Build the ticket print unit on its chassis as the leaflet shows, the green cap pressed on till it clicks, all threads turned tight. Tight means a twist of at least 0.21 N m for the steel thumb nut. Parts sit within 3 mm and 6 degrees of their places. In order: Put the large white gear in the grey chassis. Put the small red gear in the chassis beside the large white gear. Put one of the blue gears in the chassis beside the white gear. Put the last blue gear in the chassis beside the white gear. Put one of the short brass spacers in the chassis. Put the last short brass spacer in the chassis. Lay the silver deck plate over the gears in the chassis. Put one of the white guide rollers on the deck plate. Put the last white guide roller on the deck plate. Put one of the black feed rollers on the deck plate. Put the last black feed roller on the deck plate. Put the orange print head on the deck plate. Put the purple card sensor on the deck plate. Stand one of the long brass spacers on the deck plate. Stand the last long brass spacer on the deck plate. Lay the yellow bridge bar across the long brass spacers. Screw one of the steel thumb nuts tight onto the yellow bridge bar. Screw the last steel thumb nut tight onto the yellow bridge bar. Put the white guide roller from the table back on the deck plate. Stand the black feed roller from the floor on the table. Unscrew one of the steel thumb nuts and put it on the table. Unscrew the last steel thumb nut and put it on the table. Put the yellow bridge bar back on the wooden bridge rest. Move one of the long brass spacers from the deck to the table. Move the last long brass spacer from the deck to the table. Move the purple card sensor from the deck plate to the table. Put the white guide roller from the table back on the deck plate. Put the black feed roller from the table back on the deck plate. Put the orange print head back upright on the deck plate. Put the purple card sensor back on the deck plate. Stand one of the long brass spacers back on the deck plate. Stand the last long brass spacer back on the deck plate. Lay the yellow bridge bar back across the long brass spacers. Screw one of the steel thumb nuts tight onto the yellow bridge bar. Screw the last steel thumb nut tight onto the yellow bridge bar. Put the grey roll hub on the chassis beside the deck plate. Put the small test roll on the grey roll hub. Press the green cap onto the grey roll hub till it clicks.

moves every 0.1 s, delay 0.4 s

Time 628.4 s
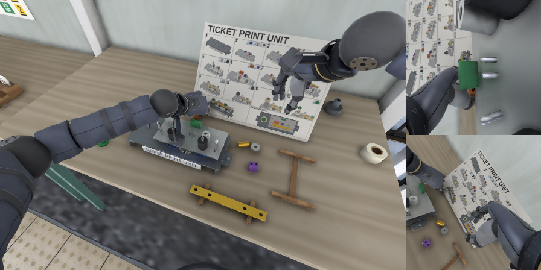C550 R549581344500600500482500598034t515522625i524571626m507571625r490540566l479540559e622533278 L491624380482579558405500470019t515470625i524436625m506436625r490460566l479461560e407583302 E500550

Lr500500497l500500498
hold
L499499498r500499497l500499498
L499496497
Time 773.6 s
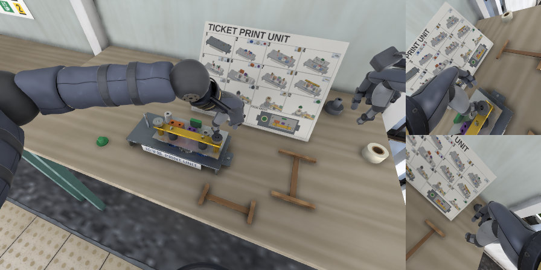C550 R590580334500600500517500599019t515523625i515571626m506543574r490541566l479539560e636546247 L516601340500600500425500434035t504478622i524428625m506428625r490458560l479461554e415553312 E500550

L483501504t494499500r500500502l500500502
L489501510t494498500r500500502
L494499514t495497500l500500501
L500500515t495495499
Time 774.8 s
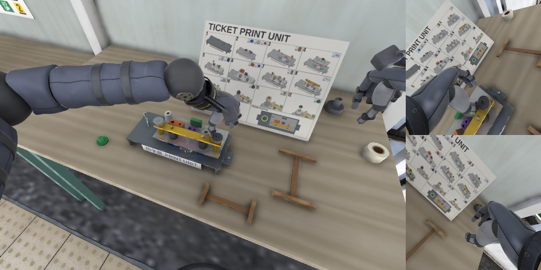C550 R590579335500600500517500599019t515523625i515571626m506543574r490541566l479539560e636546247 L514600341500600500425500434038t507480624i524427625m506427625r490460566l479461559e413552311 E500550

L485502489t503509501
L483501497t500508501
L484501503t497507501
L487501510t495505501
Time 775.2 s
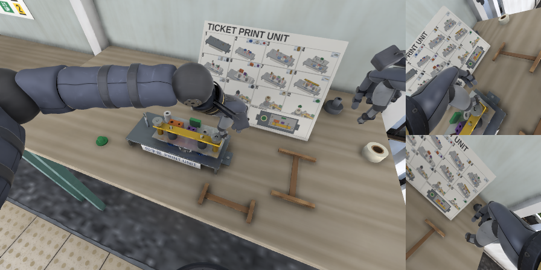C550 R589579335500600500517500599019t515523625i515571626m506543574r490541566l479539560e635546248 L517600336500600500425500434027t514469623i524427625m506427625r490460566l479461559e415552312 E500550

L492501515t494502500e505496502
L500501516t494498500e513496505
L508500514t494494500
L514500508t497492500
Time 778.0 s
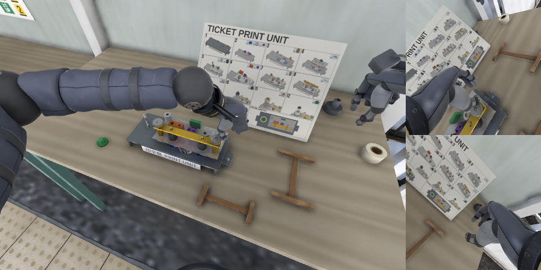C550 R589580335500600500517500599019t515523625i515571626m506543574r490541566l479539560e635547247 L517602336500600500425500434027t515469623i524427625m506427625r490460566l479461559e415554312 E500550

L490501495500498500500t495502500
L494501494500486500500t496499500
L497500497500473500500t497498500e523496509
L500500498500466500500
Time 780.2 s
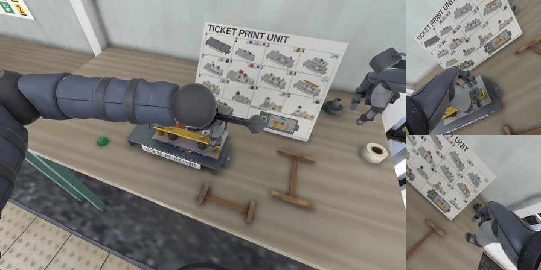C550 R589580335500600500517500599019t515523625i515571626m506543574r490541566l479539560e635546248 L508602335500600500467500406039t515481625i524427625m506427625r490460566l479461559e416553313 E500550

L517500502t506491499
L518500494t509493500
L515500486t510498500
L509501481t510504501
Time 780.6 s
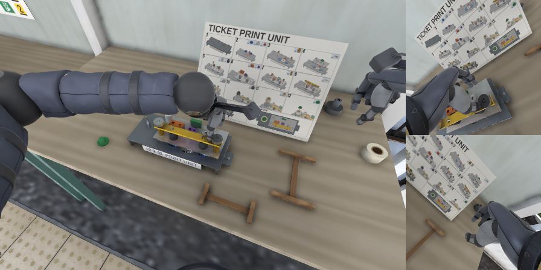C550 R590580335500600500517500599019t515523625i515571626m506543574r490541566l479539560e636547248 L508602342500600500468500405041t509483624i524427625m506427625r490460566l479461559e416554313 E500550

L499502480t507508502
L492502482t503509502
L486501489t499507501
L483501495t497505501
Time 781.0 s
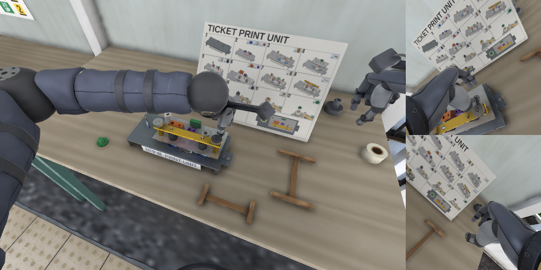C550 R589580335500600500517500599019t515523625i515571626m506543574r490541566l479539560e635547247 L514602341500600500468500405028t516470622i524427625m506427625r490460566l479461559e421553314 E500550

L484501503t495504500
L486500509t494501500
L492500514t494497500e501496501
Re500501501 L498500516t495494499
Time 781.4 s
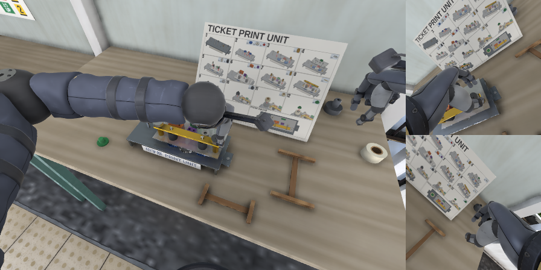C550 R589580335500600500517500599019t515523625i515571626m506543574r490541566l479539560e635547248 L511602335500600500468500405038t522480624i524427625m506427625r490460566l479461559e420554314 E500550

L507500514t498492499
L513500510t501490499
L516501502t505491500
L517500495t508493500
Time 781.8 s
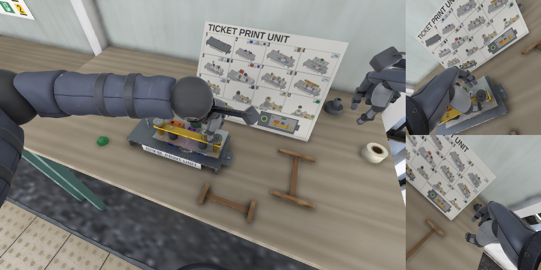C550 R590579335500600500517500599019t515523625i515571626m506543574r490541566l479539560e635546248 L507601339500600500468500405045t514487625i524427625m506427625r490460566l479461559e415552313 E500550

L515501487t510497501
L510501482t510503501
L501502480t507508502
L492502481t503511502
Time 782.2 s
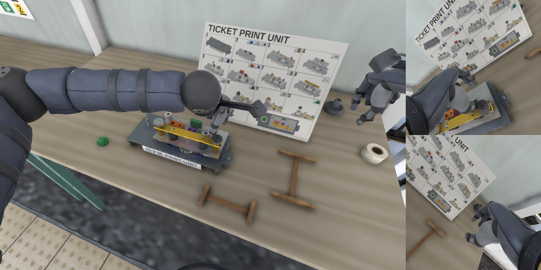C550 R590580335500600500517500599019t515523625i515571626m506543574r490541566l479539560e636547247 L511602343500600500468500405033t508475623i524427625m506427625r490460566l479461559e419552313 E500550

L485502487t499511502
L482501495t497509501
L484501503t496505500
L487501509t495502499
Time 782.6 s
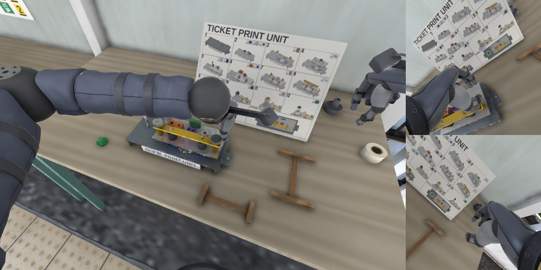C550 R589580335500600500517500598019t515523625i515571626m506543574r490541566l479539560e635547248 L514602337500600500468500405030t520472624i524427625m506427625r490460566l479461559e422553314 E500550

L492501513t495498499
L497500515t496495499
L495500513t498492499
L490501508t501491500
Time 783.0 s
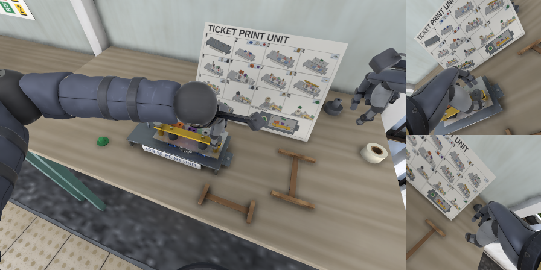C550 R589580335500600500517500599019t515523625i515571626m506543574r490541566l479539560e635547248 L508602336500600500468500405043t519485625i524427625m506427625r490460566l479461559e417553313 E500550

L490501496
L493500484t502498500
L499500479t501500500
L505501480t501501500e513499505
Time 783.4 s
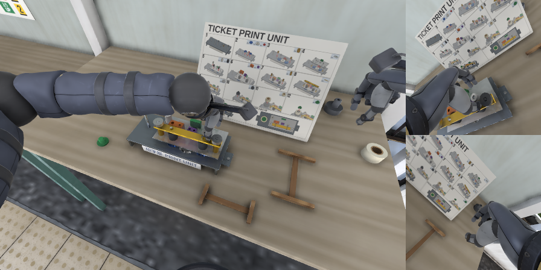C550 R589580335500600500517500599019t515523625i515571626m506543574r490541566l479539560e635547248 L505602342500600500468500405040t513482624i524427625m506427625r490460566l479461559e414554312 E500550

L511501484e520497507
L514501488
L509501492
hold
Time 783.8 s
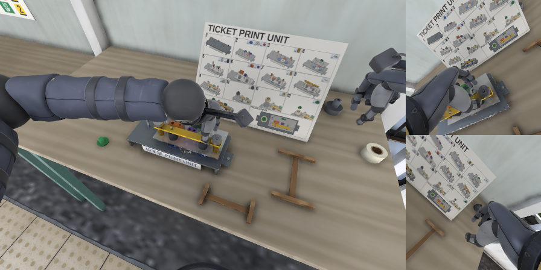C550 R590580335500600500517500599019t515523625i515571626m506543574r490541566l479539560e635547248 L504602338500600500468500405036t515478624i524427625m506427625r490460566l479461559e412554311 E500550

hold
hold
hold
hold
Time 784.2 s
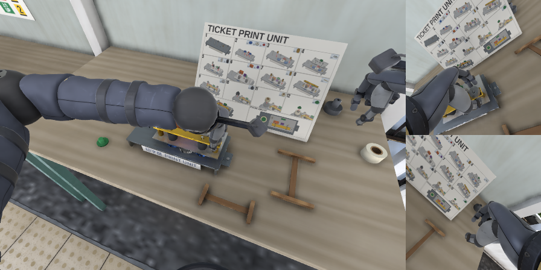C550 R589580335500600500517500598019t515523625i515571626m506543574r490541566l479539560e635547248 L508603332500600500468500405037t515479624i524427625m506427625r490460566l479461559e416553313 E500550

L496500509
L493500518
L494500520
L498501518
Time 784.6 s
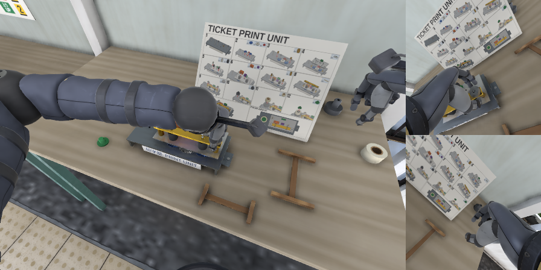C550 R589580335500600500517500599019t515523625i515571626m506543574r490541566l479539560e635547248 L508603332500600500468500405037t515479624i524427625m506427625r490460566l479461559e417553313 E500550

L506501515t500492499
L513501511t503491499
L517500503t505490500
L518500496t509492500
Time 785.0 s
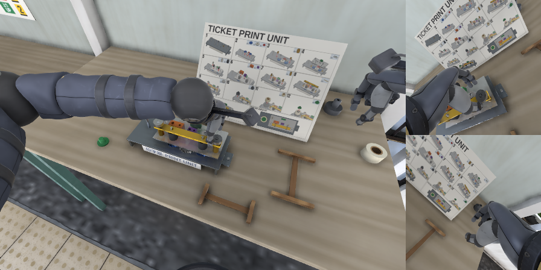C550 R589580335500600500517500599019t515523625i515571626m506543574r490541566l479539560e635547248 L507602338500600500468500405044t515486625i524427625m506427625r490460566l479461559e415554313 E500550

L517500497t510497501e525497506
L514501501t509502501
L511500495t502504501
L508501484t498505500
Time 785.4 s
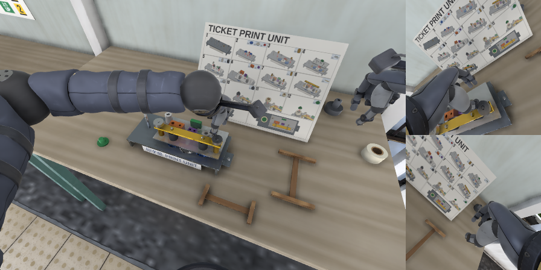C550 R590580335500600500517500599019t515523625i515571626m506543574r490541566l479539560e636547247 L511602343500600500468500405033t509475623i524427625m506427625r490460566l479461559e419554313 E500550

L502501478t496504500
L496501476
L488500480
L482500485
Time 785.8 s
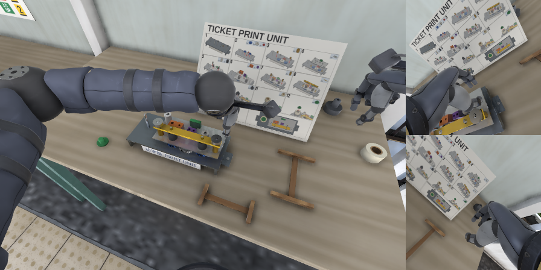C550 R589580335500600500517500598019t515523625i515571626m506543574r490541566l479539560e635547248 L517602342500600500468500405034t518476624i524427625m506427625r490460566l479461559e424553315 E500550

L478501492
L479501497
L487500500
L495500500
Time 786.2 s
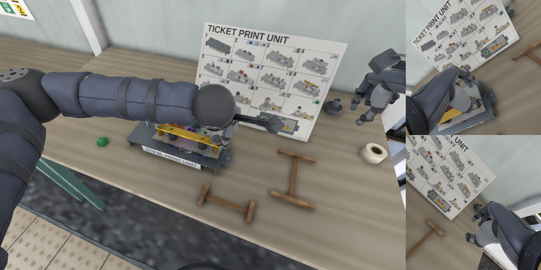C550 R589580335500600500517500599019t515523625i515571626m506543574r490541566l479539560e635547248 L515602334500600500468500405037t515479624i524427625m506427625r490460566l479461559e424554315 E500550

L499501499
hold
Lt500496500i500503500m500504500
Lt500490500i500511500m500510500
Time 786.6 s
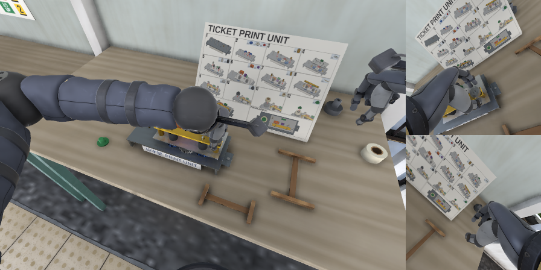C550 R589580335500600500517500599019t515523625i515571626m506543574r490541566l479539560e636547248 L509602333500600500468500405037t515479624i524427625m506427625r490460566l479461559e417554313 E500550

Lt501493499i499502500m500503499r500500499
Lt500499500i500501500m500502500r500499500
Lt500496499i500502500m500503499
Lt501483496i499509499m500509498r500499498l500499498
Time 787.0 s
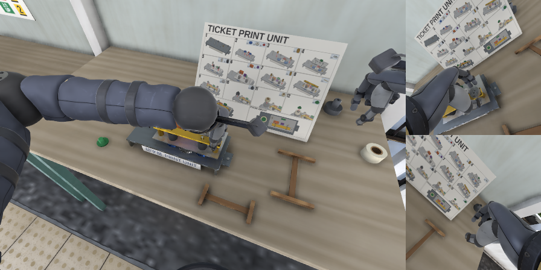C550 R589580335500600500517500599019t515523625i515571626m506543574r490541566l479539560e635547248 L508603333500600500468500405035t515478624i524428625m506428625r490460566l479461559e417554313 E500550

Lt503472490i498514496m500514495r500500497l501500497
Lt503469488i498514495m499515494r500500497l501499497
Lt503469488i498515495m499516494r500500497l501499498
Lr500500497l500500498
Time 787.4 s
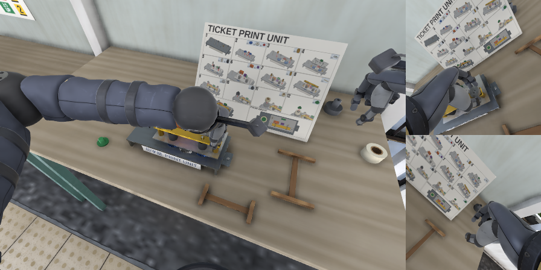C550 R589580335500600500517500599019t515523625i515571626m506543574r490541566l479539560e635547248 L508603333500600500468500405025t515473624i524434625m506433625r490459566l479461559e417554313 E500550

Lm500515494r500500497l500500498
Lm500514494r500500497l500500498
Lt502471489i498513496l500499498
L499500499500502500500t502472490m501513495r500499497l500499498
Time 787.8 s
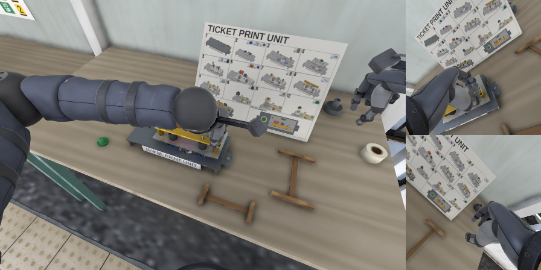C550 R589580335500600500517500599019t515523625i515571626m506543574r490541566l479539560e635547248 L508603333500600500468500405021t515471624i524435625m505435625r490459563l479460556e417554313 E500550

L498500498500511500500t502473490i498512496m501512495l500499498e498496500
Re500501501 L498500497500520499500t502474490
L498500497500525499500t502474491r499499499l500499499
L498501498500525500500t501475491i498512496
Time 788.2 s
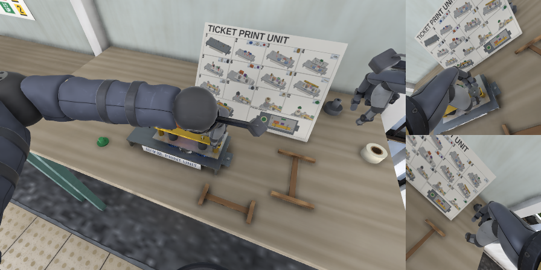C550 R589580335500600500517500599019t515523625i515571626m506543574r490541566l479539560e635547248 L508603333500600500468500405021t515471624i524436625m505435625r490459559l479460553e417554313 E500550

L498500498500516500500
Lr500499499
hold
hold
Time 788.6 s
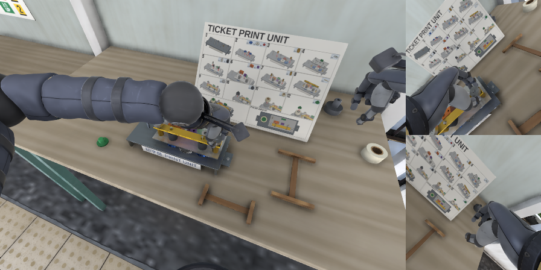C550 R589580335500600500517500599019t515523625i515571626m506543574r490541566l479539560e635547247 L508602332500600500446500416021t515471624i524435625m506435625r490458557l478459551e411553310 E500550

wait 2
L498500498500510500500
L498501498500521500500
L498501498500525499500
L498500498500523499500
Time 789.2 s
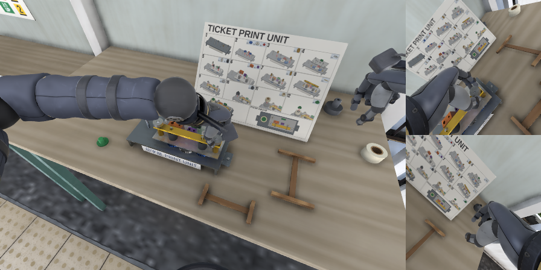C550 R589580335500600500517500599019t515523625i515571626m506543574r490541566l479539560e635547248 L508602332500600500435500424022t516471624i524435625m506435625r490457556l478458551e408553310 E500550

L498500498500515500500
hold
hold
hold
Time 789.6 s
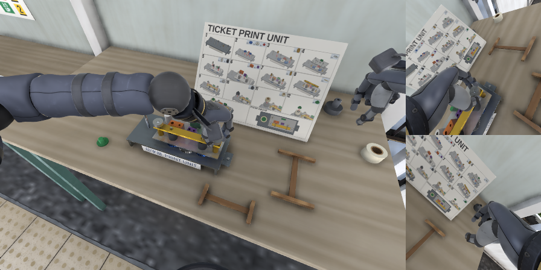C550 R589580335500600500517500598019t515523625i515571626m506543574r490541566l479539560e635547248 L508602333500600500419500442022t516471624i524435625m506434625r490457556l478458551e405554308 E500550

L498500498500507500500
L498500498500515500500
L498500499500518500500
L498500499500517499500
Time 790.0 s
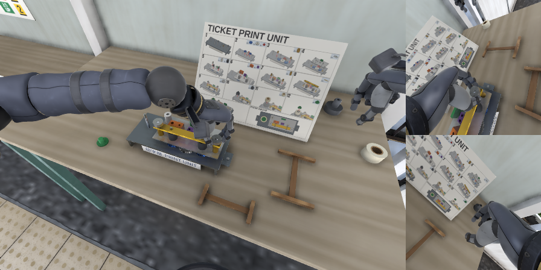C550 R589580335500600500517500599019t515523625i515571626m506543574r490541566l479539560e635547248 L508602333500600500412500453022t516471624i524435625m506434625r490457556l478458551e404554308 E500550

L498500498500511499500t499474490i499513496m499514494e508499504
hold
hold
hold
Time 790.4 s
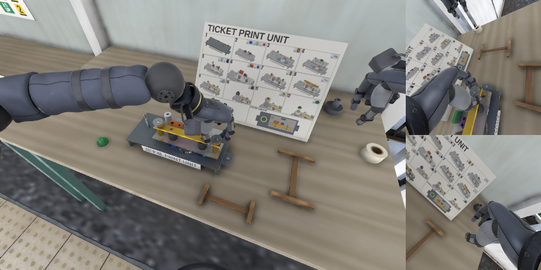C550 R589580335500600500517500599019t515523625i515571626m506543574r490541566l479539560e635547248 L508602333500600500406500465022t517471624i523435625m506434625r490457556l478458551e404555308 E500550

Lt497475491
hold
L498500499
L497500499
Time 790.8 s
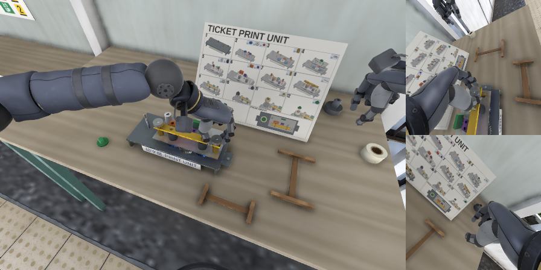C550 R589580335500600500517500599019t515523625i515571626m506543574r490541566l479539560e635547248 L508603333501600500403501477021t517471624i525435625m505435625r490457556l478458551e404554308 E500550

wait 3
L497500499500507500500
L497500499500515500500
L498500499500518500500
L498500499501517500500t496476491
L498500499501511500500
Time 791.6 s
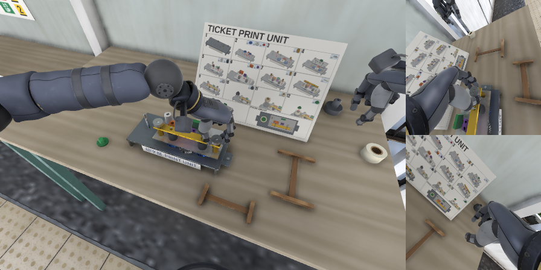C550 R589580335500600500517500599019t515523625i515571626m506543574r490541566l479539560e635547248 L508603332501600500402501478021t517470624i525435625m505434625r490457556l478458551e404554308 E500550

hold
hold
Lt495482494i498510497m501511495
L499500500t498494498i499503499m501504498
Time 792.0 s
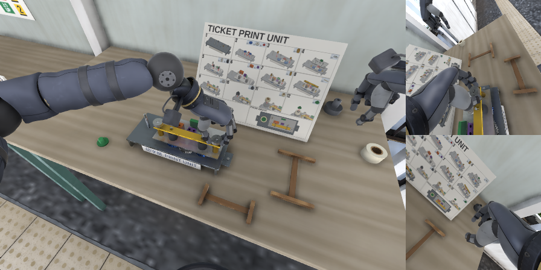C550 R589580335500600500517500599019t515523625i515571626m506543574r490541566l479539560e635547248 L508603332501600500400501499020t518470624i525435625m505434625r490457556l478458551e405557308 E500550

Lt500501500i500499500m500499500
Lt500502500i500498500m499498500
L499500499t499503500i500497500m499497500
Lt499503500i500496500m500496500
Lt498506500i499495500m501496500r500500503l501502502
Lt498505500r500501504l500501503
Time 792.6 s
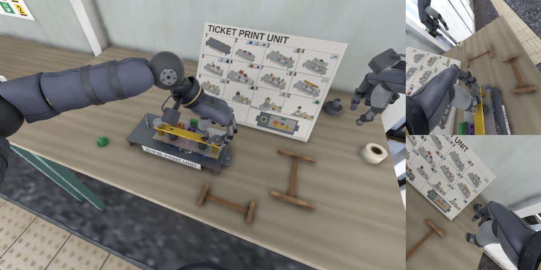C550 R589580335500600500517500599019t515523625i515571626m506543574r490541566l479539560e635547248 L508603333501600500400501503023t518471624i525434625m505433625r490457556l478458551e406557309 E500550

Lt498503500m501499500r500502507l501502506
Ll500501504
Lt499495500i500509500m501508500r500501506l501501505
Li500510500m501510500
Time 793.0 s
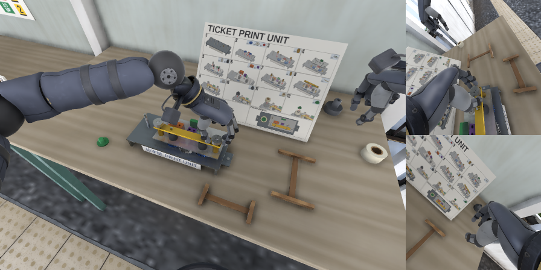C550 R589580335500600500517500599019t515523625i515571626m506543574r490541566l479539560e635547248 L508602333501600500400501503032t517476624i525429625m505429625r490457557l478459551e406557309 E500550

Li500505500m500505500
Lt500497501i499500500m500499500l500500501
Lt500496499i499504499m500504498
Lt501484495i499511497m500510496r500500497l500500498
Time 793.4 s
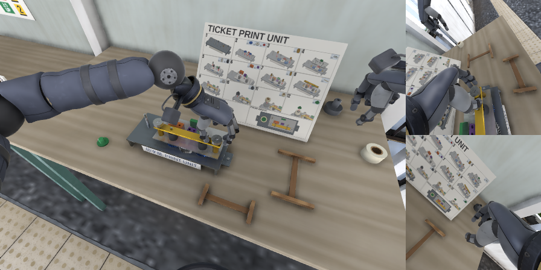C550 R589580335500600500517500599019t515523625i515571626m506543574r490541566l479539560e635547248 L508602333501600500400501503033t516478624i524429625m506430625r490459564l479461557e406557309 E500550

Lt502474491i498517495m499516494
Lt503471489i497518494m499517493r500500497l501500497
Lt503471489m499517493r500500497l501499497
Lt504470488r500500497
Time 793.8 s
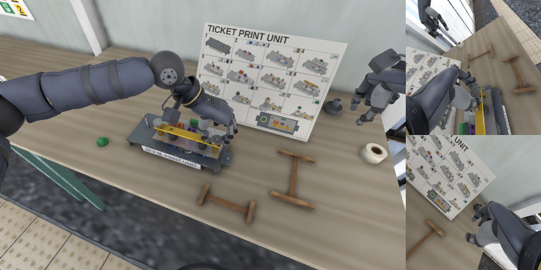C550 R589580335500600500517500599019t515523625i515571626m506543574r490541566l479539560e635547248 L508602333501600500400501503024t515473624i524434626m506434625r490460566l479461560e406557309 E500550

Lr500500497l500500498
Lt504472490m500516494r500500497l500500498
Lt503475491i498515495m500515494l500500498
L498500499500506500500t503477492i498514496m500514495r500499497l500499498
L497500499500516500500t503479493i498513496m499513495l500499498
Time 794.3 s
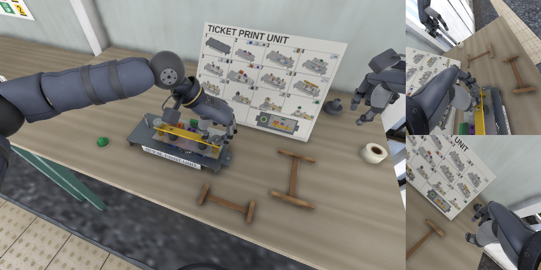C550 R589580335500600500517500599019t515523625i515571626m506543574r490541566l479539560e635547248 L508602333501600500400501503021t514472624i524436625m506435625r490460562l479460556e406557309 E500550

L497501499500523500500t502480493i498512496m499512495
L497501499500526501500t500482494r500499499l500499499
L497500498500521500500t498483495m501510496
L497500498500511500500t496482494i498515495m501511496r499499499
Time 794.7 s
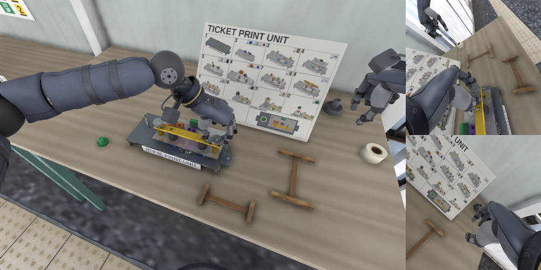C550 R589580335500600500517500599019t515523625i515571626m506543574r490541566l479539560e635547248 L508602333501600500400501506021t515472624i524436626m506435626r490459558l479460553e407558309 E500550

Lt495479493i498516495r499499499
hold
Lm500512495
L497501498500506500500t495479493
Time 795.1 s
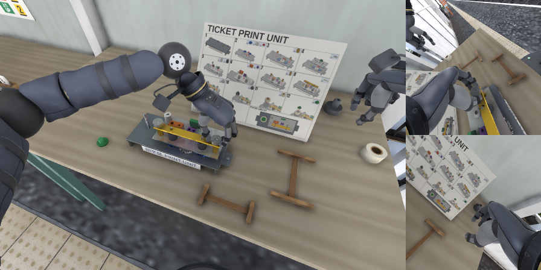C550 R589580335500600500517500599019t515523625i515571626m506543574r490541566l479539560e635547248 L508602333500600500406500535021t520471624i524435626m505437625r490458557l478459551e412561311 E500550

L497501498500516500500
L497500498500523501500t494480493i498515495m501511495e530499509
L497501498500526501500
L497501498500521500500t493481493
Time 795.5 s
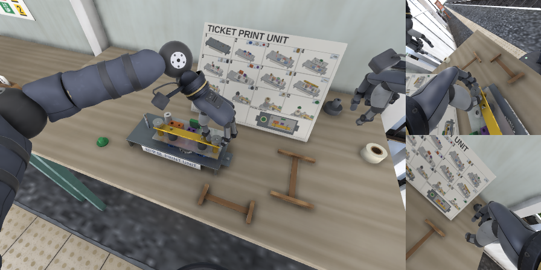C550 R589580335500600500517500599019t515523625i515571626m506543574r490541566l479539560e635547248 L508602333501600500408501540021t519471624i524435626m505436625r490457556l478458551e413561311 E500550

L497500498500511500500
Lt492479493i497515495m500510496
hold
Lt492478492i497516495
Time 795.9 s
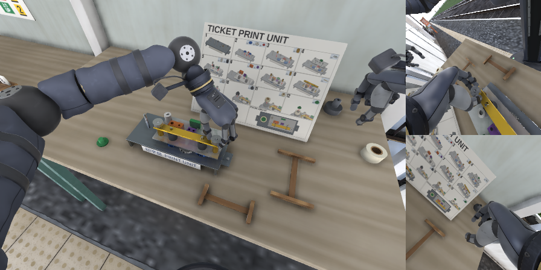C550 R589580335500600500517500599019t515523625i515571626m506543574r490541566l479539560e635547248 L508602333500600500423500563021t519471624i525435626m505437625r490457556l478458551e420561313 E500550

L496500498500505500500
L497500498500512500500
L497501498500518500500t491479493m501511496
L497500498501519500500e529493506
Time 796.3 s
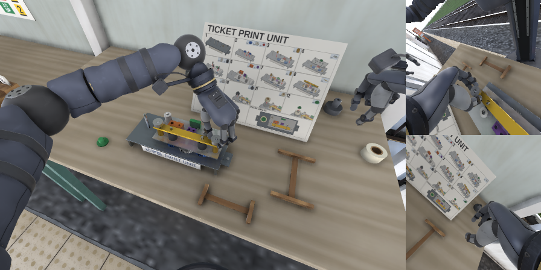C550 R589580335500600500517500599019t515523625i515571626m506543574r490541566l479539560e635547248 L508602333500600499428501570021t519472624i525435626m505437625r490457556l478458551e422562314 E500550

L496500497500515501500t498481493m501509496
L494500497500508501500t505486496i498514496m501506498
Lt512490498i498512497m500505498
L492500498t512494499i498510497m500503498
